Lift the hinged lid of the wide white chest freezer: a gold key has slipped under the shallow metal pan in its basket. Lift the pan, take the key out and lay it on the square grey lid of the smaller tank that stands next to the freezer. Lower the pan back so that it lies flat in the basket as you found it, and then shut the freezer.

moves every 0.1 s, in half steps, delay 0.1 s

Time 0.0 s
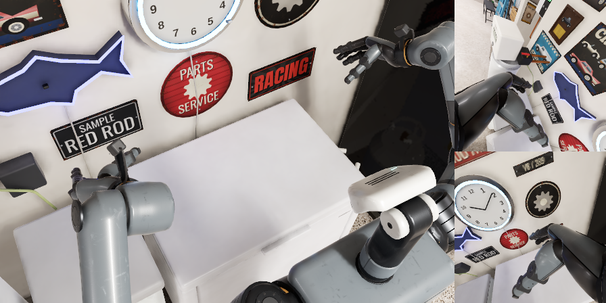C552 R577686464422562490500515599096t517487622i529606624m506607625r482607621e659726418 L446665370497547588590463522096t517513622i529394624m506393625r482393621e474681259

hold
L500500502
L502502510502502498500
L503506524506502494500
L504512540510504490500
L507518558515504487500
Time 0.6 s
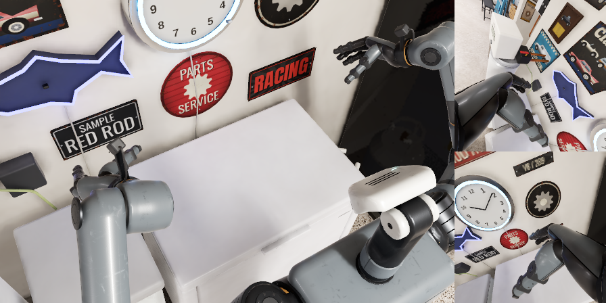C552 R577686464422562490500515599096t517487622i529606624m506607625r482607621e659726418 L447666374500544590589460520096t517513622i529394623m506393625r482393621e472680260

L513524573517506481500
L518532583521508475500
L524540593525508469500
L533550600526508461500
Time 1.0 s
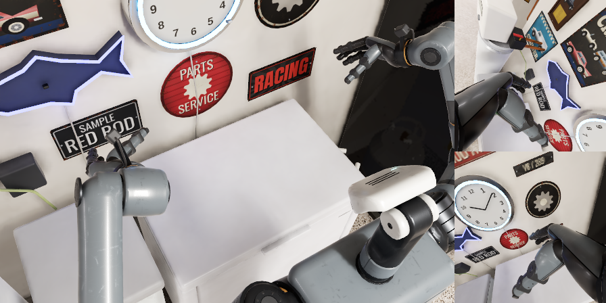C552 R577686464422562490500515599096t517487622i529606624m506607625r482607621e659726418 L450671391510530595582444509096t517513622i529394623m506393625r482393621e466677268

L543560604526508453500
L551568606527508443500
L561578603527508435500
L572588595525506427500
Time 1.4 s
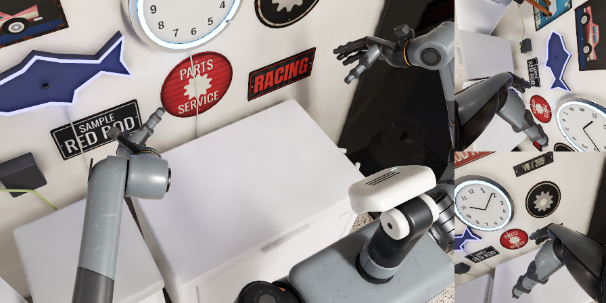C552 R577686464422562490500515599096t517487622i529606624m506607625r482607621e659726418 L459682411521509597561421494096t517513622i529394623m506393625r482393621e459677278

L582596586522504419500
L589602574516504411500
L595606560513502402500e466538583
L600608547507500396500e472544585
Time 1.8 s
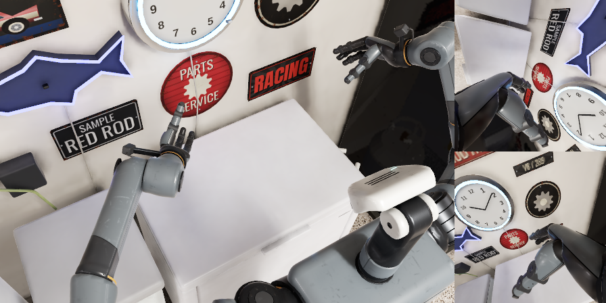C552 R577686464422562490500515599096t517487622i529606624m506607625r482607621e659726418 L475701430520480596507403478096t517513622i529394623m506393625r482393621e450681295

L607608531503500394500e478554587
L607606515499500392500e482568579
L606600499495498390500e490576576
L605594487491498389500e499578574
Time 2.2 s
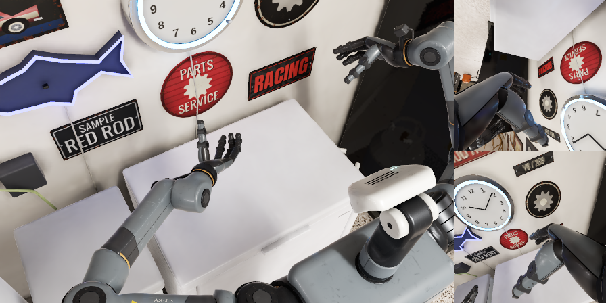C552 R577686464422562490500515599096t517487622i529606624m506607625r482607621e659726418 L496724438497468595437427474096t517513622i529394623m506393625r482393621e445693313

L601586475489498389500e507582568
L596578464487498393500e515584561
L592568456487498397500e520586551
L584558450489498401500e526582545
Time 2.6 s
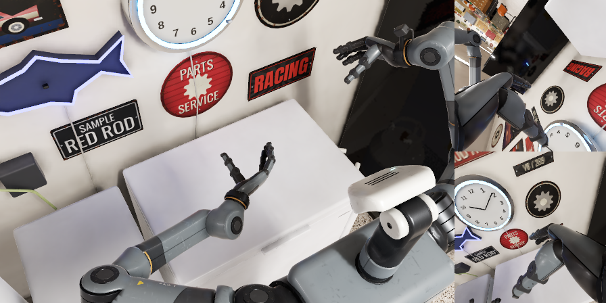C552 R577686464422562490500515599096t517487622i529606624m506607625r482607621e659726418 L520746432474491596403504474096t517513622i529394623m506393625r482393621e447715330

L577550445488496405500e530580539
L569540443488496411500e534574534
L561532443490496419500e535568528
L551524444493494428500e537562522
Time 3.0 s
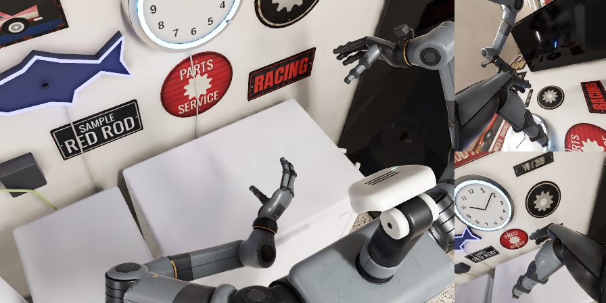C552 R577686464422562490500515599096t517487622i529606624m506607625r482607621e659726418 L535756422474516595424557469096t517513622i529394623m506393625r482393621e452728336

L544518448493494436500e537556518
L536514454495494442500e533548514
L530512459496496450500e532542511
L524506465498496460500e526534507
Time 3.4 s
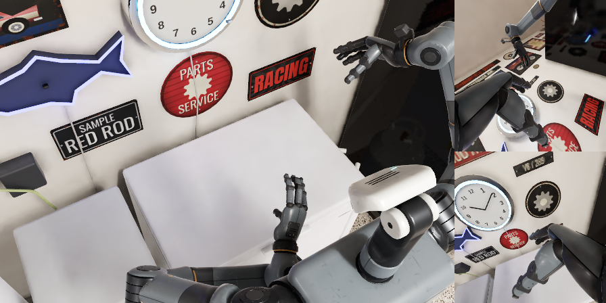C552 R577686464422562490500515599096t517487622i529606624m506607625r482607621e659726418 L545761410482532593462585463096t517513622i529394623m506393625r482393621e460740340

L517504473497496470500e522526505
L511502480497496478500e516518503
L507502488499498488500e510512502
L502500494e504504502
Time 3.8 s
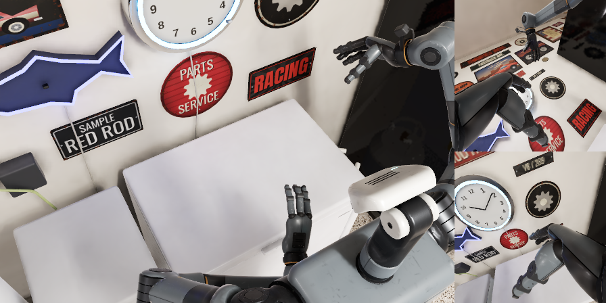C552 R577686464422562490500515599096t517487622i529606624m506607625r482607621e659726418 L549762404488537592486591461096t517513622i529394623m506393625r482393621e465746341

L502500498
L500500500500500500500
hold
hold
R500502498 L500502500
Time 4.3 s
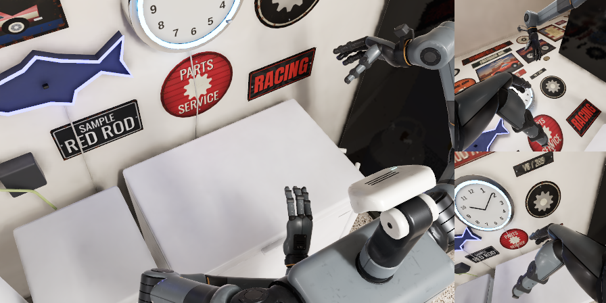C552 R577686464422562490500515599096t517487622i529606624m506607625r482607621e659726418 L550762403488538592488591461096t517513622i529394623m506393625r482393621e465746341

R500508500e500510500 L500508500e500510500
R500516500e500518500 L500516500e500518500
R500524500e500524500 L500524500e500526500
R500532500e500532500 L500532500e500532500
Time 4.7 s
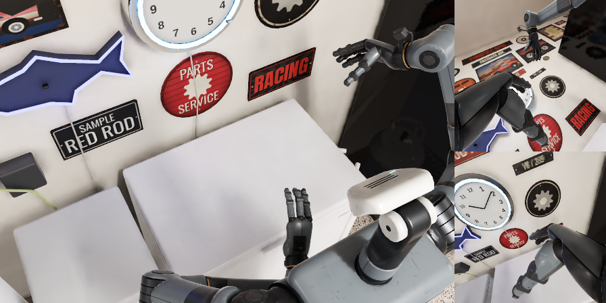C552 R577688464422562490500515599096t517487622i529606624m506607625r482607621e659728418 L550765403488538592487591461096t517513622i529394623m506393625r482393621e465748341

R500538500e500538500 L500538500e500538500
R500544500e500544498 L500544500e500542500
R500550500e502548496 L500550500e502544498
R500548500e500548496 L500548500e502544498
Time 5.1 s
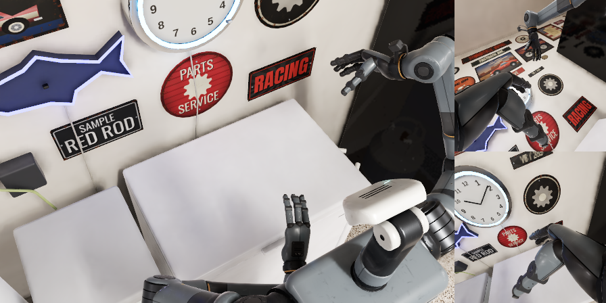C552 R577697464422562490500515599096t517487622i529606624m506607625r482607621e659736418 L550774403488538592487591461096t517513622i529394623m506393625r482393621e465756341

R498542498e500542500 L500542500e500540500
R498542498e500540500 L500542500e500540500
R500538500e500538500 L500538498e500540500
R500538500e500538500 L500538498e500540500
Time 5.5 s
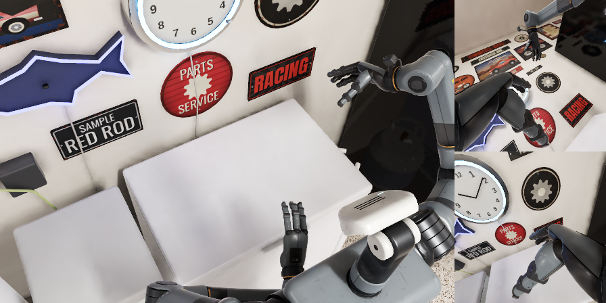C552 R577707464422562490500515599096t517487622i529606624m506607625r482607621e660746417 L550784403488538592487591461096t517513622i529394623m506393625r482393621e466765341

R500540500e500540500 L500540500e500540500
R500540500e500540500 L500540500e500540500
R500538500e500538502 L500538500e500540500
R500540500e500540500 L500540500e500542500
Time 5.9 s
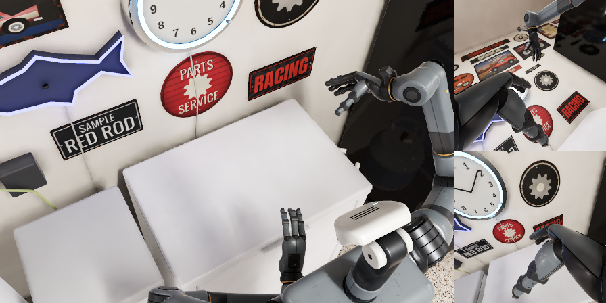C552 R577716464422562490500515599096t517487622i529606624m506607625r482607621e660755417 L550792403488538592487591461096t517513622i529394623m506393625r482393621e466774341

R500540498e500542500 L500540500e500542500
R500542498e500544500 L500542500e500542500
R500542500e500542500 L500542500e500542500
R500540500e500540500 L500540500e500542500
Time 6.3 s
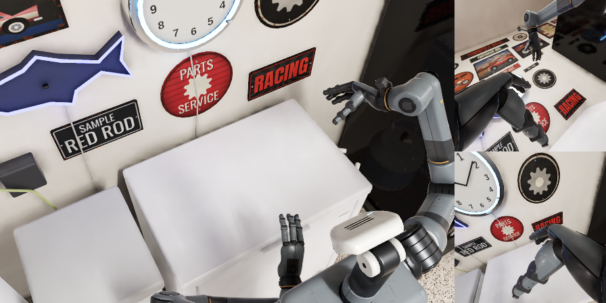C552 R577726464422562490500515599096t517487622i529606624m506607625r482607621e660766417 L550802403488538592487591461096t517513622i529394623m506393625r482393621e466785341

R500542500e500542500 L500542500e500542500
R500542500e500542500 L500542500e500542500
R500540500e500540502 L500540498e500540500
R500540500e500540500 L500540498e500540500
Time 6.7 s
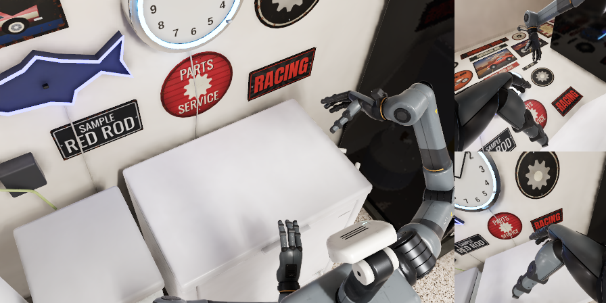C552 R577734464422562490500515599096t517487622i529606624m506607625r482607621e660773417 L550810403488538592487591461096t517513622i529394623m506393625r482393621e466792341

R500540498e500540500 L500542500e500540500
R500538498e500540500 L500540500e500540500
R500540500e500540500 L500540500e500540500
R500538500e500538502 L500538500e498540500
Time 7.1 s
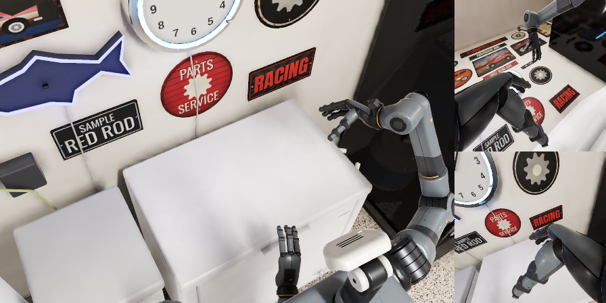C552 R577742464422562490500515599096t517487622i529606624m506607625r482607621e660781417 L550819403488538592487591461096t517513622i529394623m506393625r482393621e466801341

R498542500e500542500 L500542500e500542500
R498542500e500542500 L498542500e500542500
R500544500e500544500 L500542500e500542500
R500540500e500540500 L500540500e500542500
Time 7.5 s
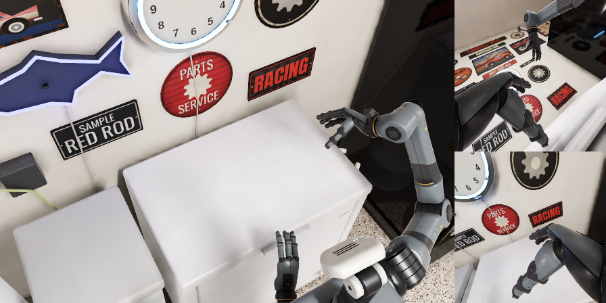C552 R577752464422562490500515599096t517487622i529606624m506607625r482607621e660790417 L550828403488538592487591461096t517513622i529394623m506393625r482393621e466810341

R500540500e500542500 L500540500e500542500
R500540500e500542500 L500542498e500542500
R500542500e500542500 L500542500e500542500
R500540500e500542500 L500540500e500542500
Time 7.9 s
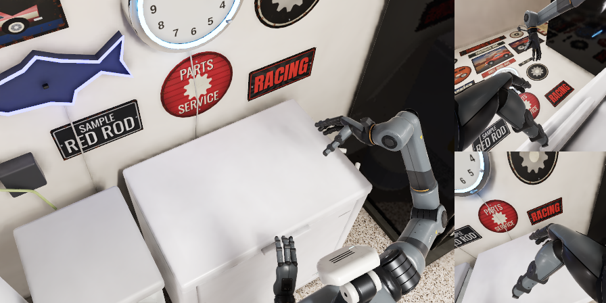C552 R577762464422562490500515599096t517487622i529606624m506607625r482607621e660802417 L550838403488538592487591461096t517513622i529394623m506393625r482393621e466821341

R500538498e500538502 L500536500e498540500
R500530498e498534504 L500530500e498538502
R500522500e498526504 L500524500e498530502
R500516500e500516502 L500516500e500518502
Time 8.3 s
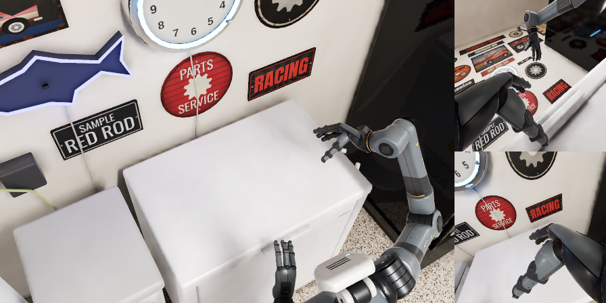C552 R577768464422562490500515599096t517487622i529606624m506607625r482607621e659808418 L550844403488538592487591461096t517513622i529394623m506393625r482393621e465828341

hold
hold
R497490488506500498500 L498506500504496498500t500499500i500501500m500501500r500501500
R493478478512498497500 L498512502510490496500t500494502i499506501m500507500r501507500
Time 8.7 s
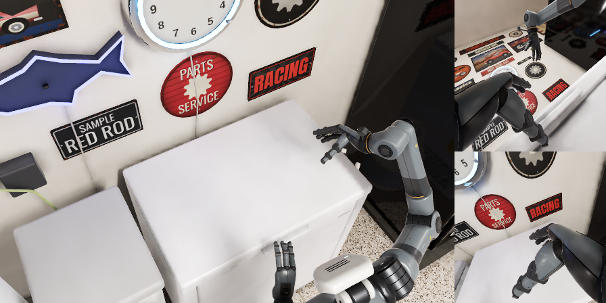C552 R577769463422562491500514599096t517487622i529606623m506607625r482607621e660809418 L550846403487537592488592462096t517512622i529394624m506393625r482393621e466831341

R490464465520496495500 L498514504512488497500t500489501i499511501m500512500r501512500
R486454455524496493500 L498514504514486497500t500486501i499514501m500512500r501512500
R484448449526496493500 L498516506514486497500t500487500i499512500m500512500r501512500
R484448449528494493500 L498516506514486495500t500489500i499512500m500512500r501512500e531536489
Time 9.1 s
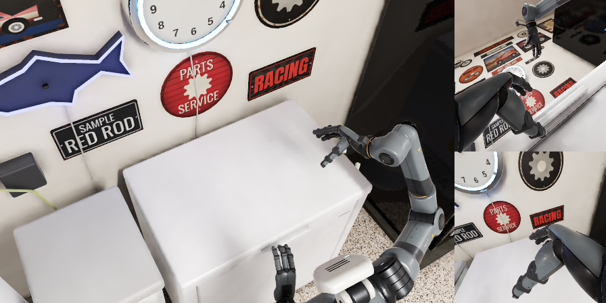C552 R575761456425566499498499600096t517487622i529606623m506607625r482607621e660805419 L549848404480528594493595470077t517500624i528408625m506406625r483406621e470835341

R486450451528494493500 L498514506514484495500t500488500i499511500m500512500r501512500e531542475
R488456457524496493500 L498514506514484497500t500498500i500501500m500504500r501506500e533542470
R490466465518498495500 L498514506514486497500t500494500i500502500r500505500e533538470
R493476476512498497500 L496516508514486495500t500499500i500502500m500502500r500502500e535536472
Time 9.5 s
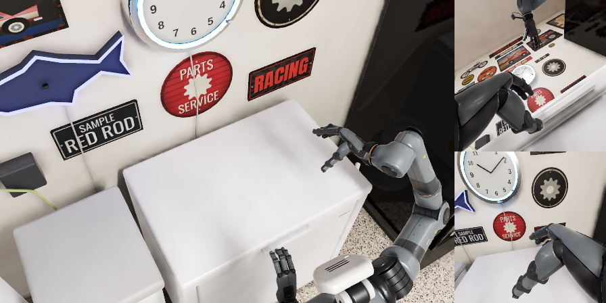C552 R572750446429570510494479598096t517487622i529606623m506607625r482607621e661794420 L548851406469518593500598481057t517490624i527417625m506416625r484418621e479845335

R497488488506498498500 L495516512512486497500t500496500i500505500m500505500r500504500e533528480
R498496498 L495514516510490496500t500497500i500504500e529522487
L493510518508492498500t500497500i500502500m500501500e520514491
L491508520506494498500t500490499i500505499m500502499e514510493
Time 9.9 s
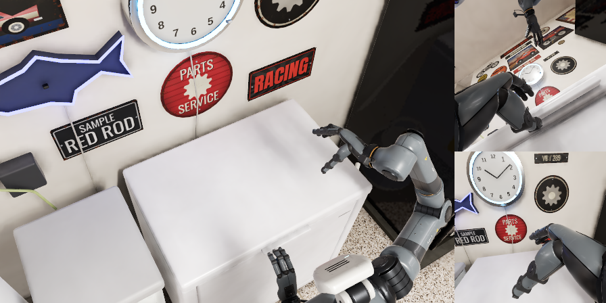C552 R572748444429570512493477597096t517487622i529606623m506607625r482607621e661792421 L547854409462511592503599490048t517485624i526422625m506420625r485422621e485850332

L491506520t500499500i500501500m500501500e508508492
L491506520t500494500i500504500m500503500e504506492
L491504520t500504500i500498500m500501500
L491504520
